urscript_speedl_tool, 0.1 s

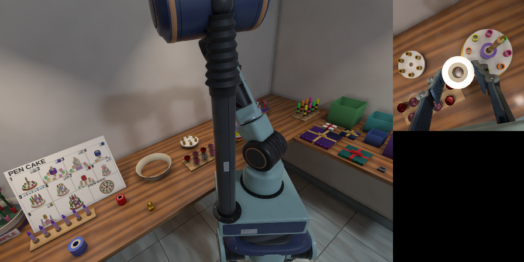R 108 523 1069, -15 91 38, 93 -1 38, 56. Base. Camera 773, -6 53 85, 99 11 0

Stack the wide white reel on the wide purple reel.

speedl(in_tool([0.120, 0.202, 0.001, -0.16, -0.01, 0.40]), a=5)
rq_move(174)
set_base([0.000, 0.000, 0.00])
